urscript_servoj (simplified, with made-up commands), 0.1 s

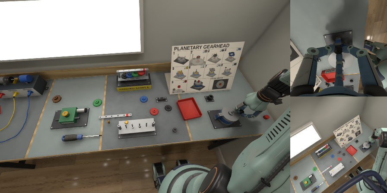R joints 49 27 114 11 34 162, 280 -340 89, 1 -1 -100, -77 64 -1, 17, tips 0 -19 146, 12 11 146, -11 8 145. Torso joints 267. Base. Head -6 58. Camera 42 203 700, 53 -5 -85, -10 -99 0
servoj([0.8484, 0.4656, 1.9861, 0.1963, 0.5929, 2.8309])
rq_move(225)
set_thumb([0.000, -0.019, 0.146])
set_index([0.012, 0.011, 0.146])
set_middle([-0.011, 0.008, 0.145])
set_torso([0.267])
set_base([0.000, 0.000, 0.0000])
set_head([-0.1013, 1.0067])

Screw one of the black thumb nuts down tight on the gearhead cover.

servoj([0.8495, 0.4664, 1.9839, 0.1960, 0.5954, 2.8347])
rq_move(252)
set_thumb([0.000, -0.006, 0.140])
set_index([-0.004, 0.000, 0.136])
set_middle([0.002, -0.003, 0.136])
set_base([0.000, 0.000, 0.0001])
